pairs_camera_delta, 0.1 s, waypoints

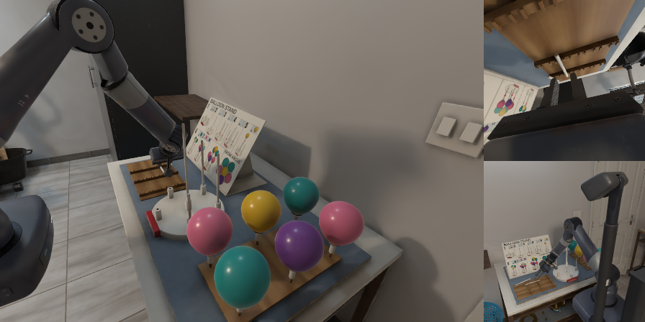R -303 9 895, -42 35 84, -84 20 -51, 26. Base. Camera 1340, 5 -89 -45

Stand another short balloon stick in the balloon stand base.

position x=-3 y=+2 z=+6 rotation rx=+0.0 ry=+0.2 rz=-0.1 grip=-7 | base forward=+0 left=+0 turn_left=+0.0
